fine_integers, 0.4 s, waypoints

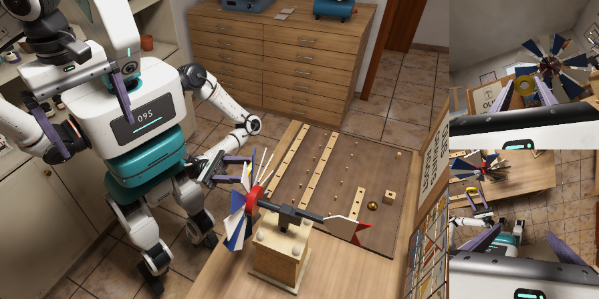R 331 -172 517, 0 0 -100, 0 -100 0, 128. L 419 141 229, 85 18 49, 32 -92 -22, 57. Base. Camera 859 -261 888, -58 44 -69, 66 75 -8
33060,-17154,51652,31411,-5,6,12800,41921,14063,22892,-14094,342,-23462,5671,0,0,0

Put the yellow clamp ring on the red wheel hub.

33069,-17154,51646,31419,-3,3,12800,44914,4713,26132,-11250,1250,-24602,4704,5,0,-1
